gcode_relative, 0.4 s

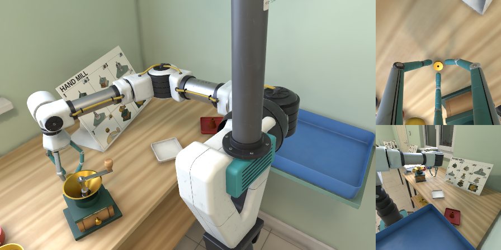R 607 146 26, 0 0 -100, -94 -35 0, 39, tips 0 -26 199, 23 13 199, -22 13 200. Base. Camera -174 364 788, 54 -58 -61, -73 -68 0

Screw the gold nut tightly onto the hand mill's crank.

G91 G1 X0.0 Y0.3 Z-6.4 A0.0 B0.0 C0.0 S24.6
M100 (thumb) 0.0 7.2 0.0
M100 (index) -5.5 -2.9 0.0
M100 (middle) 5.5 -3.4 0.0
